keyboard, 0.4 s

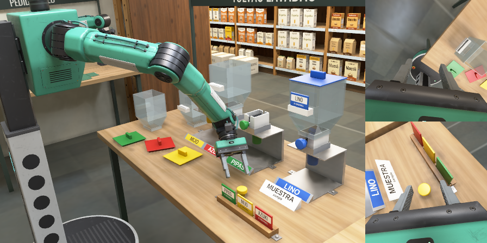R 143 627 1082, 13 72 -68, -98 0 -19, 60. L -438 349 1922, 0 100 1, 86 1 -50, 60. Base. Camera 710, -3 36 93, 100 8 0

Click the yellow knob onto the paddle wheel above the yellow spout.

R> d6 f12 s9
